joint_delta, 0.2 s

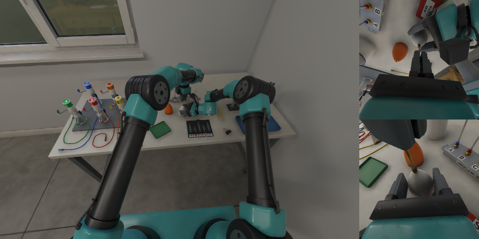R joints 6 62 77 78 47 44, 746 -83 48, 40 85 -34, 91 -42 0, 58. L joints -27 67 59 -20 65 151, 747 -80 145, 0 0 -100, -91 -41 0, 3. Camera 48 -6 739, 66 -5 -75, -7 -100 0

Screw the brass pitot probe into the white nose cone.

R500500500499499501490 L500500500499500241497
